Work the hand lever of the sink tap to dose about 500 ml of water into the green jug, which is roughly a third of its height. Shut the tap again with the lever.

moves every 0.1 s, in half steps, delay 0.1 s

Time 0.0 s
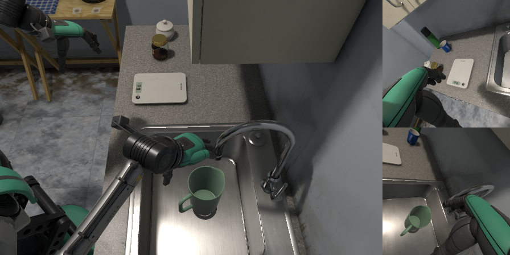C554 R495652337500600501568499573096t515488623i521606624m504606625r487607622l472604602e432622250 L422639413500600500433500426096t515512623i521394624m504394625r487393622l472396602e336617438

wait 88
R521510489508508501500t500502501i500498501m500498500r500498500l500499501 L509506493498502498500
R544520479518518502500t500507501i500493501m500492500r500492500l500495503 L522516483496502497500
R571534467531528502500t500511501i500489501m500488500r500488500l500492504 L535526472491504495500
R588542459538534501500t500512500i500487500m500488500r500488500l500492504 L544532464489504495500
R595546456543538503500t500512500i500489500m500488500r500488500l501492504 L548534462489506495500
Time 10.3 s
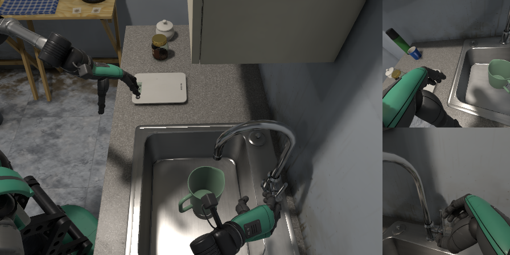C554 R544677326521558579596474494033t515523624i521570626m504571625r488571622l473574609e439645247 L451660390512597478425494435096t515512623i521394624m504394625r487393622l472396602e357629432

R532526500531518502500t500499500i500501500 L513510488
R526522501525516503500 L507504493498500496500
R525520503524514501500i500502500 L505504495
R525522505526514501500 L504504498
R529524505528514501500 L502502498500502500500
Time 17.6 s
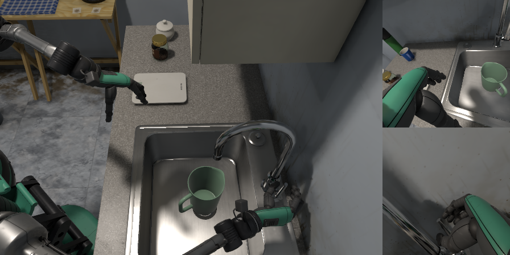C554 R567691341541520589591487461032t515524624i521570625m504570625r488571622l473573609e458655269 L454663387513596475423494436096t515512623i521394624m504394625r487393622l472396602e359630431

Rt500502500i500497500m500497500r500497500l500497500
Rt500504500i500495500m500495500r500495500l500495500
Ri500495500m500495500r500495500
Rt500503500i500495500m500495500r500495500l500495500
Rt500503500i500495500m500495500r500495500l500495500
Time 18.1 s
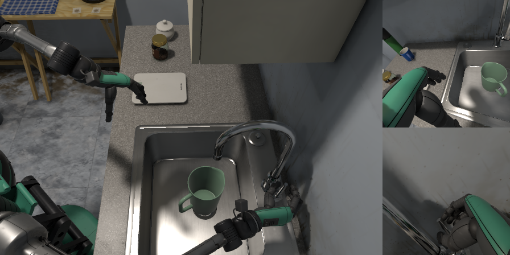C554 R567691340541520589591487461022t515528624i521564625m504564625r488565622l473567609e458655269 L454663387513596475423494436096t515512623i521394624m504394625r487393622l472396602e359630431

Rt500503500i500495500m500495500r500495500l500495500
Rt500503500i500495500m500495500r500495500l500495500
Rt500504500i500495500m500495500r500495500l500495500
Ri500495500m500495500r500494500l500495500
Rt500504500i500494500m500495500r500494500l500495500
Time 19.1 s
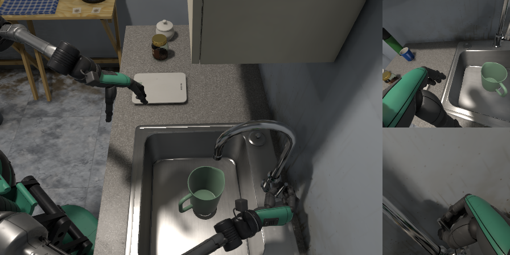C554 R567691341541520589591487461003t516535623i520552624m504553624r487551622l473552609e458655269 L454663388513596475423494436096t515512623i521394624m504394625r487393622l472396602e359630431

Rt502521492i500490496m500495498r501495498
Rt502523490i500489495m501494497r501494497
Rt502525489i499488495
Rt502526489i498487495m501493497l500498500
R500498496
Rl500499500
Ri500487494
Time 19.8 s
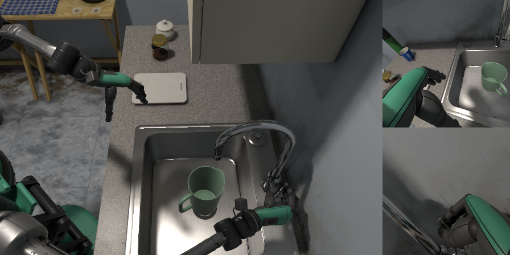C554 R567691341541520589591487461001t516536624i520551625m505552624r487550622l473550609e458655269 L454663387513596475423494436096t515512623i521394624m504394625r487393622l472396602e359630431

R491500495501500494500
R481500496501500488500
R471502495502500484500
R463504494502500480500
R459508495501498478500
R461512495501498478500t501524490m500491496r502492496
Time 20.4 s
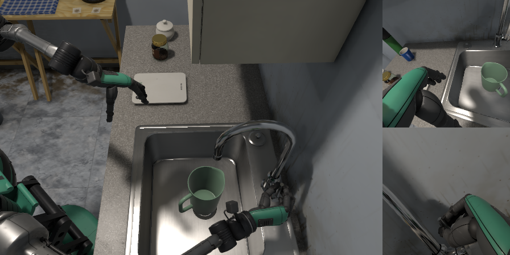C554 R563692341544514589588475460001t516537623i520552625m505554625r487552623l473550609e457656268 L455663388513596475423494436096t515512623i521394624m504394625r487393622l472396602e359630431

R467512496500498482500 L498498500
R473512495500500486500
R479510496
hold
R491506495500498502500i500488495m500490495r501488494
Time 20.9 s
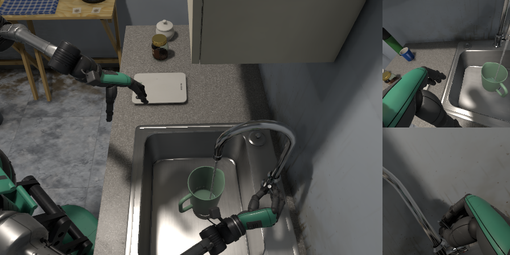C554 R558693341545508589584464460001t515537624i520551625m505554626r488555623l473550609e457658268 L455663388513596475423494436096t515512623i521394624m504394625r487393622l472396602e359630431

hold
R494504497
Rt503525489i497490495
hold
hold
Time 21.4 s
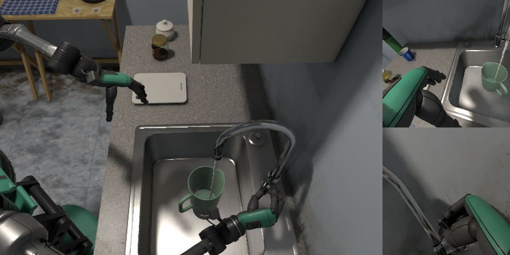C554 R558693341545507589584463460001t514537624i521550624m504554626r487555623l473550609e457658268 L455663388513596475423494436096t515512623i521394624m504394625r487393622l472396602e359630431

hold
hold
hold
Rt505524490r502487494
hold
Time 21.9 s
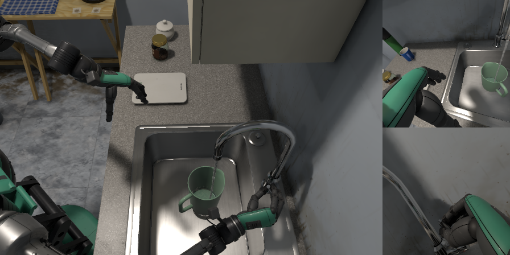C554 R558693341545507589584463461001t514537623i520551624m504554626r487555623l473550609e457658268 L455663388513596475423494436096t515512623i521394624m504394625r487393622l472396602e359630431

hold
hold
Ri500490496r503486493
hold
hold
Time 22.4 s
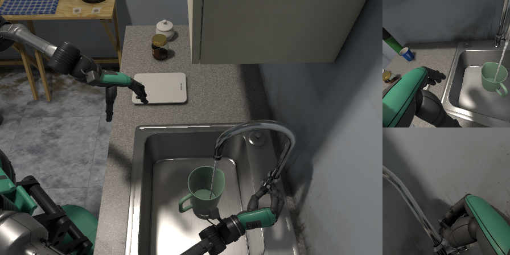C554 R558693341545507589584463461001t514537624i521551624m504554626r485554623l473550609e457658268 L455663388513596475423494436096t515512623i521394624m504394625r487393622l472396602e359630431

hold
hold
hold
hold
hold
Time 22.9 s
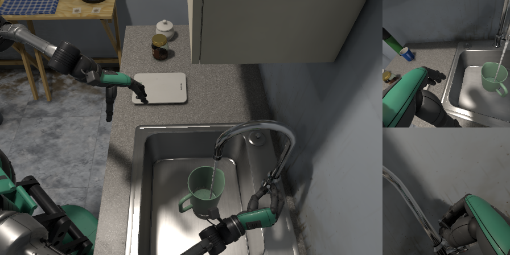C554 R558693341545507589584463460001t515537624i521551625m504554626r485554623l473550609e457658268 L455663388513596475423494436096t515512623i521394624m504394625r487393622l472396602e359630431

hold
hold
Ri499491496m500489494r504486493
hold
hold
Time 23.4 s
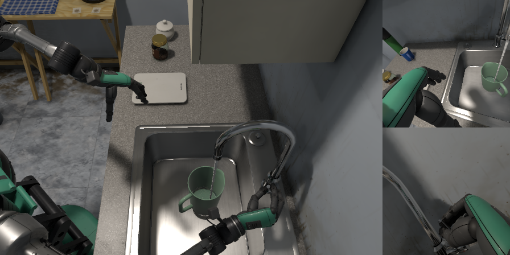C554 R558693341545507589584463460001t515537624i521551625m503554626r486554623l473550609e457658268 L455663388513596475423494436096t515512623i521394624m504394625r487393622l472396602e359630431

hold
hold
hold
hold
hold
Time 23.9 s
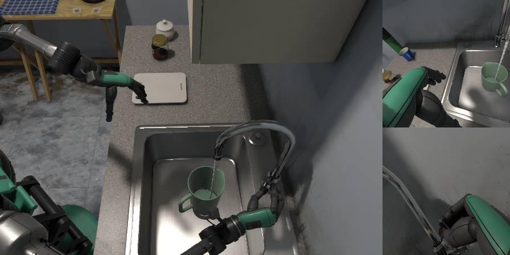C554 R558693341545507589584463460001t514536624i521550624m502554626r486554623l473550609e457658268 L455663388513596475423494436096t515512623i521394624m504394625r487393622l472396602e359630431

hold
hold
hold
hold
Ri499492497r504485492
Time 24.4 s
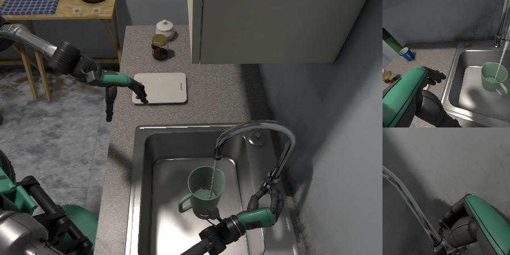C554 R558693341545507589584463460001t514536624i521550624m502554626r486554623l473550609e457658268 L455663388513596475423494436096t515512623i521394624m504394625r487393622l472396602e359630431

hold
hold
Rr500488493
hold
hold
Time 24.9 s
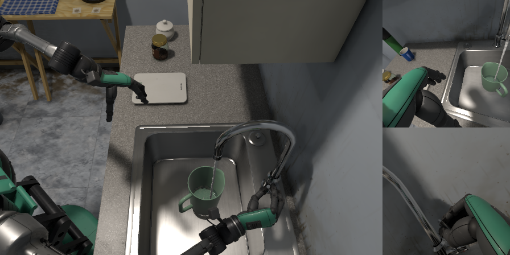C554 R558693341545507589584463461001t515536624i521551625m502554626r488554622l473550609e457658268 L455663388513596475423494436096t515512623i521394624m504394625r487393622l472396602e359630431

hold
hold
hold
hold
hold
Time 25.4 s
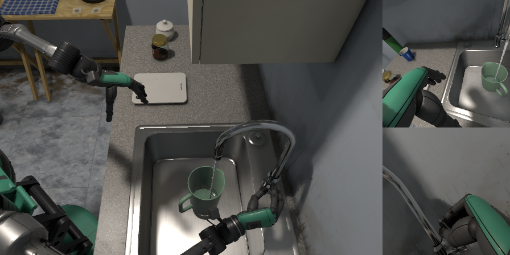C554 R558693341545507589584463461001t515537624i520551625m502554626r488554622l473550609e457658268 L455663388513596475423494436096t515512623i521394624m504394625r487393622l472396602e359630431

hold
Rm503488493
hold
hold
hold
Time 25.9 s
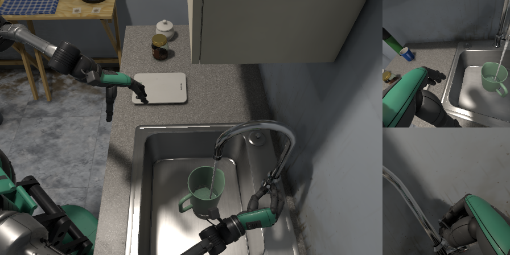C554 R558693341545507589584463461001t515537624i520551625m505554625r488554621l473550609e457658268 L455663388513596475423494436096t515512623i521394624m504394625r487393622l472396602e359630431

hold
hold
hold
hold
hold
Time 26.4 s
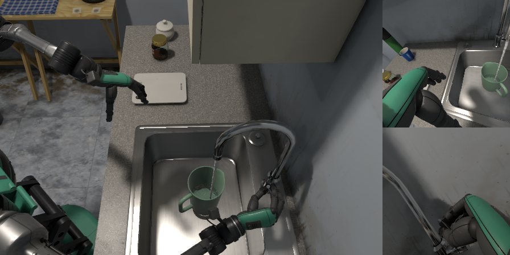C554 R558693341545507589584463461001t515537624i520551625m506554625r488554621l473550609e457658268 L455663388513596475423494436096t515512623i521394624m504394625r487393622l472396602e359630431

hold
hold
hold
hold
hold
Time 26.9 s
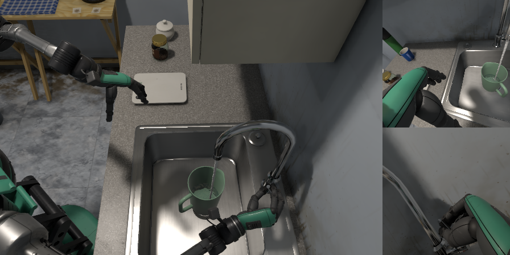C554 R558693341545507589584463461001t515537624i520551625m506554625r488554621l473550609e457658268 L455663388513596475423494436096t515512623i521394624m504394625r487393622l472396602e359630431

hold
R496502497500500504500
R505498495499500512500
R516492496500500520500t505524490i500493497m499488493r501489494
R528488497501500524500
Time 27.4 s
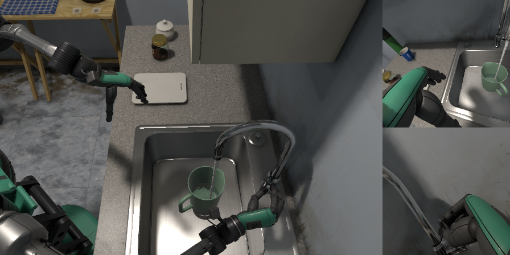C554 R559693341544510589586466461000t515536624i520549624m506553625r488553621l473550609e457657267 L454663388513596475423494436096t515512623i521394624m504394625r487393622l472396602e359630431

R534488496501500526500t505526489i500497498m500490494
R536490496501500526500 L502500498
R534492494501502524500i499498499m501492496r502492496
R532494494501502522500t503526489m500492496
R530496494500502520500i500496499r502494497
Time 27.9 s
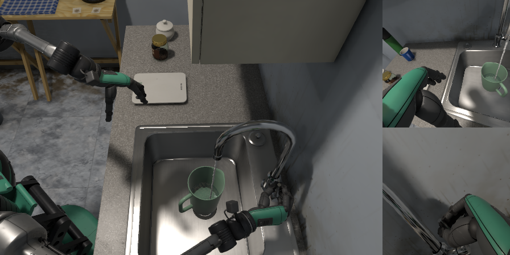C554 R566691341542518589591484461000t517536624i520550624m504551624r488550619l473550609e458656269 L454663388513596475423494436096t515512623i521394624m504394625r487393622l472396602e359630431

R526498495500500516500t502525489i500495498r501495497
R521498493500500514500i500494498
R517498492t501526489i500496498m501495497r500497499
Ri499491495m501496498r500499500
hold
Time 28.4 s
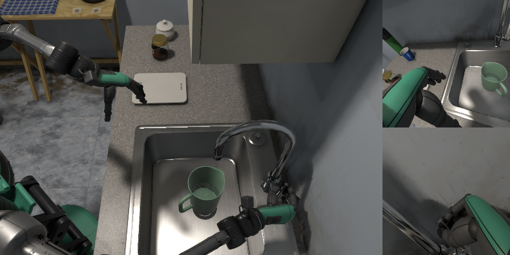C554 R569691342539524589592493462000t518535624i521547623m504548622r488548618l473550609e459655271 L453662388513596475423494436096t515512623i521394624m504394625r487393622l472396602e358630431

Rr501498499
Rm500498499
Rt501527488
Rr500499500
hold
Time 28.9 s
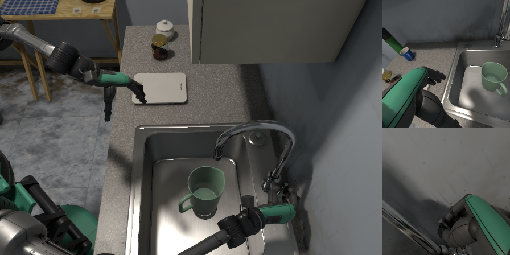C554 R569691342539523589592493462000t517535624i520545622m504547622r489549618l473550609e459655271 L454662388513596475423494436096t515512623i521394624m504394625r487393622l472396602e359630431

Rt500520493i500495498
R507500489502502498500t500506499i500499500m500499500r500500499
R505500489502502496500t500499500i500501500m500501500l500501500
R501500490502500496500i500502500m500502500r500502500l500502500
R495500493500500496500t500501499i500503500m500503500r500503501l500503500
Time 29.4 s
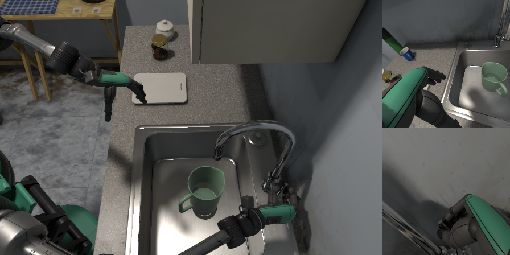C554 R569691341540522589592492461002t517530625i520545622m504547622r489549617l473551609e459655270 L454663388513596475423494436096t515512623i521394624m504394625r487393622l472396602e359630431

R493498495500500496500t499502499i500503500m500503500r500503501l500503500
R491498495502500496500t499498499i500510501m500509501r500508501l500506500
R491496489502500496500t498491499i500518502m500512501r499516502l499513500
R487494479t497484499i500517502m500516502r499521503l500518500
R482488470t498482500i501523502m500518502r499522502l499519501
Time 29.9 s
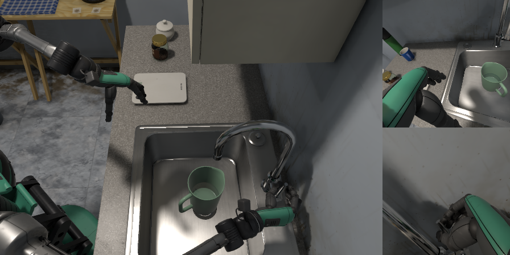C554 R568691339541521589591489460021t517524624i520560624m504559623r488562620l472562609e457656268 L454663387513596475423494436096t515512623i521394624m504394625r487393622l472396602e359630431

R475486459t499486501i501520502m500519502r500514501l500518500
R465480448500498498500t500494501m500515501r500511500l501512500
R459474441t500499500i500507500m500510500r500507500l501507499
R454468439l500505499
R453468441
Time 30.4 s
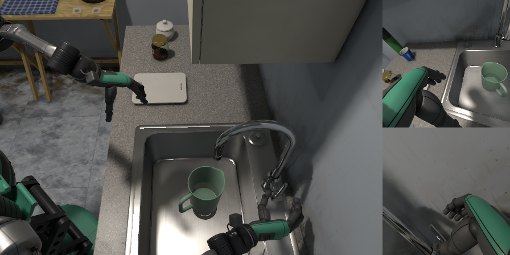C554 R560686327541520589591487461060t515509624i521584626m504583625r487584621l473584609e447657254 L454663388513596475423494436096t515512623i521394624m504394625r487393622l472396602e359630431

R458470449m500501500
R465474458
R472480469
R481484480
R489492491
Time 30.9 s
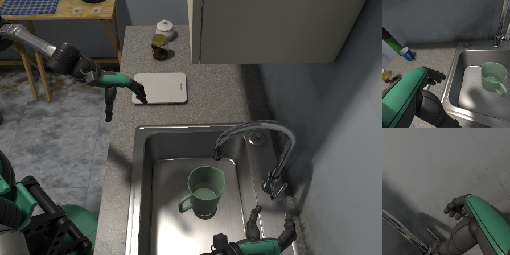C554 R551680316541521589591487461060t515509624i521584625m504584625r487585621l472587609e436658244 L454663387513596475423494436096t515512623i521394624m504394625r487393622l472396602e359630431

hold
hold
hold
R500498500
hold
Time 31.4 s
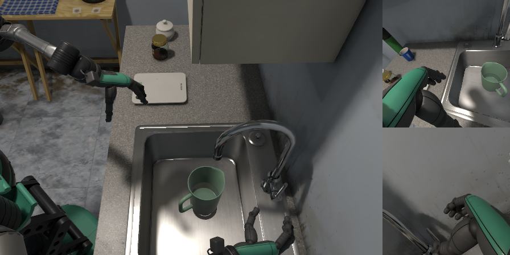C554 R551679315541520589591487461060t515509624i521584625m504584625r487585621l472587609e435658244 L454663387513596475423494436096t515512623i521394624m504394625r487393622l472396602e359630431

hold
hold
hold
hold
hold
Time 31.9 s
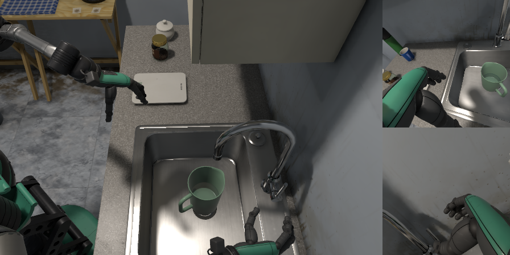C554 R551679315541520589591487461060t515509624i521584625m504584625r487585621l472587609e435658244 L454663387513596475423494436096t515512623i521394624m504394625r487393622l472396602e359630431

hold
hold
hold
hold
hold
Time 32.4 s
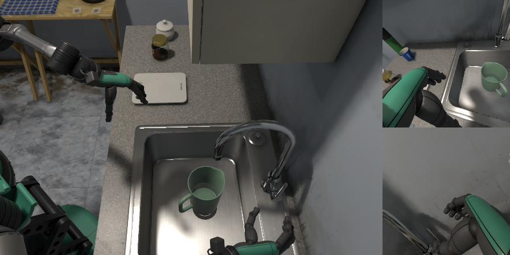C554 R551679315541520589591487461060t515509624i521584625m504584625r487585621l472587609e435658244 L454663387513596475423494436096t515512623i521394624m504394625r487393622l472396602e359630431

hold
hold
hold
hold
hold
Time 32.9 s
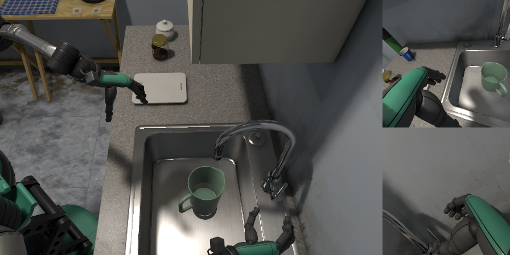C554 R551679315541520589591487461060t515509624i521584625m504584625r487585621l472587609e435658244 L454663387513596475423494436096t515512623i521394624m504394625r487393622l472396602e359630431

hold
hold
hold
hold
hold
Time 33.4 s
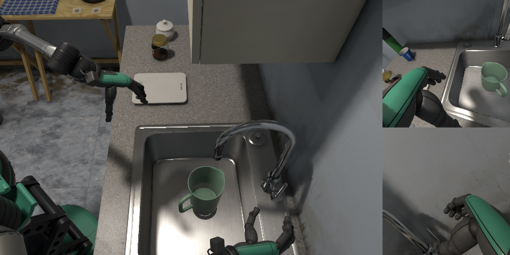C554 R551679315541520589591487461060t515509624i521584625m504584625r487585621l472587609e435658244 L454663387513596475423494436096t515512623i521394624m504394625r487393622l472396602e359630431

hold
hold
hold
hold
hold
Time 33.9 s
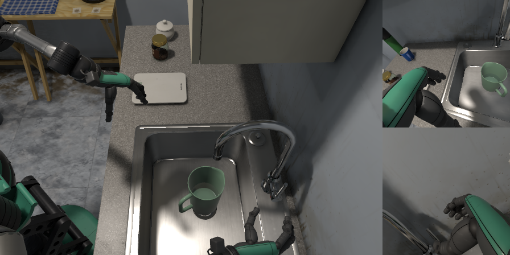C554 R551679315541520589591487461060t515509624i521584625m504584625r487585621l472587609e435658244 L454663387513596475423494436096t515512623i521394624m504394625r487393622l472396602e359630431

hold
hold
hold
hold
hold
